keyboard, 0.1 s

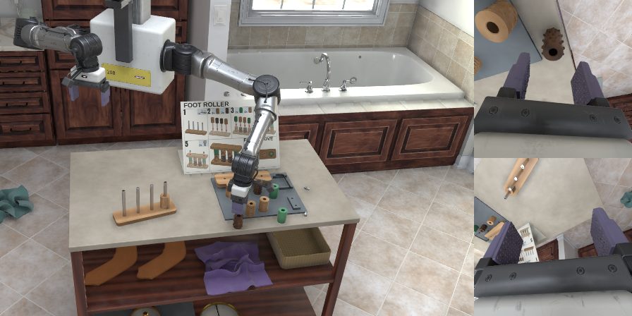R -407 812 1551, 0 100 0, -98 0 21, 94. L 112 1180 1519, 0 100 0, -29 0 -96, 57. Base. Camera 1281, 5 54 84, 100 -9 0

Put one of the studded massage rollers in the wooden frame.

L> f6
